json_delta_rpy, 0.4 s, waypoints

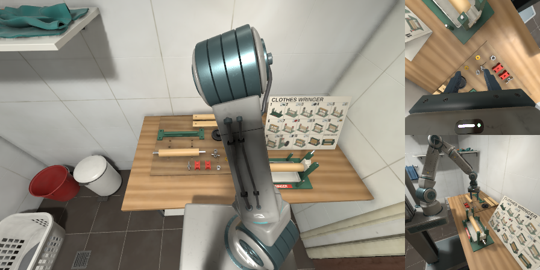R 459 12 972, 0 0 -100, -81 59 0, 54. Base. Camera -1 152 1567, 62 1 -78, 2 -100 0

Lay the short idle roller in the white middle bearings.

{"arm": {"position": {"x": 4.5, "y": 151.9, "z": -26.2}, "rotation": {"roll": 0.1, "pitch": -0.2, "yaw": 21.6}}}
